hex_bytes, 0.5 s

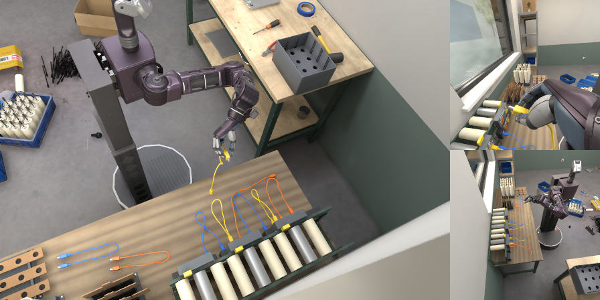R 80 950 514, 18 71 -68, -96 0 -26, 10, tips 13 28 105, 20 51 105, 5 50 105, -9 36 47, -18 35 43. Base. Camera 2232, 7 87 49, 100 -8 0

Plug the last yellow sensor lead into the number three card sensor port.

800800800800800800FFF800800800800800800800800800800800800800800800800800800
